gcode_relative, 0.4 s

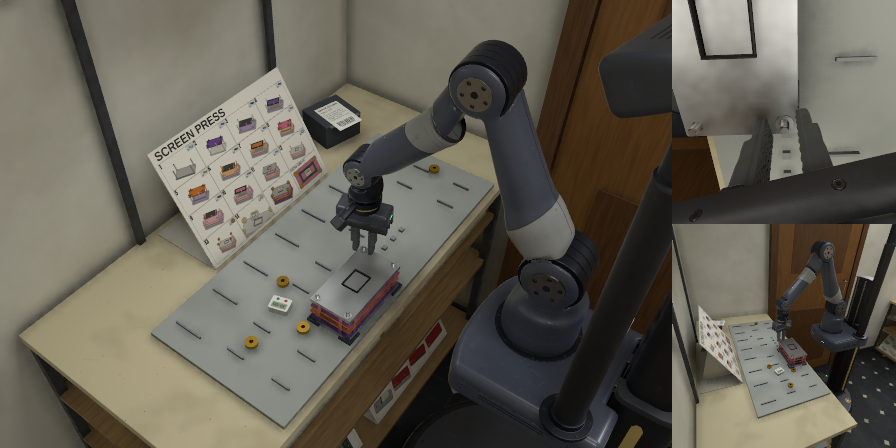R 453 24 97, 0 -1 -100, 97 26 -1, 24. Base. Camera -94 852 1153, 42 -57 -71, -80 -60 -1

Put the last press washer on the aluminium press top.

G91 G1 X21.7 Y-36.5 Z19.9
